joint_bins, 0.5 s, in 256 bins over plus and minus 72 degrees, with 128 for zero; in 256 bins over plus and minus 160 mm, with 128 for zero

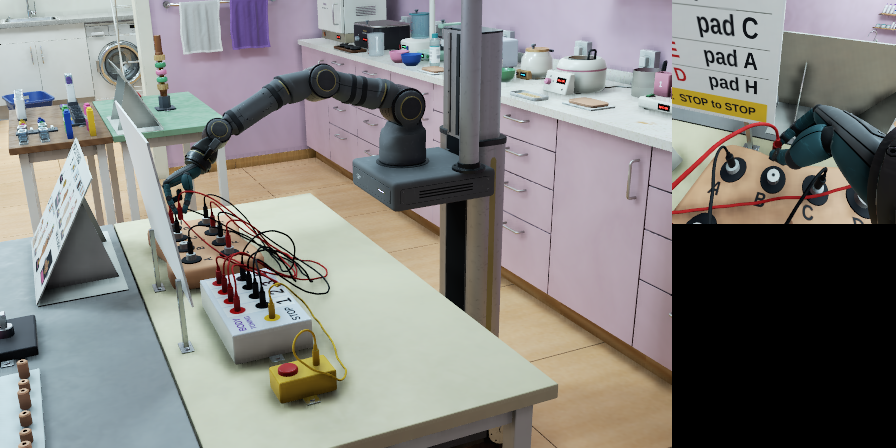R joints -2 63 17 50 16 21 13, 722 205 906, 9 61 -78, 99 -15 0, 1, tips 12 30 105, 14 49 106, 6 38 53. Torso joints 520. Base. Camera 964 1898 1456, -32 -88 -34, -93 36 -4

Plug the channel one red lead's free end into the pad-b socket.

129 132 130 127 128 125 125 0 128 124 130 127 132 130 128 128 129 128 128 128 128
